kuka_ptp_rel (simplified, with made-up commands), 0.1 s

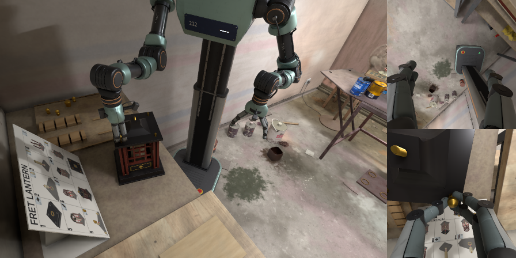R joints 37 -11 70 -6 -106 -48, 601 -138 1095, 2 5 -100, 60 80 5, 1, tips 0 -12 144, 12 10 146, -12 3 145. L joints -26 26 137 25 -108 110, 270 287 1055, 0 0 -100, 0 -100 0, 126, tips 0 75 145, 12 -74 147, -12 -74 147. Torso joints 945. Base. Camera 1045 262 1669, -71 -21 -67, -37 92 11

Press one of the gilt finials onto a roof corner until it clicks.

R: PTP_REL {A1 -0.03, A2 0.03, A3 -0.29, A4 0.03, A5 0.32, A6 0.02}
R: GRIP(0.0)
R: SET_thumb({thumb_x 0.0, thumb_y -10.0, thumb_z 5.0})
R: SET_index({index_x 0.0, index_y 8.0, index_z 4.0})
R: SET_middle({middle_x 0.0, middle_y 6.0, middle_z 3.0})
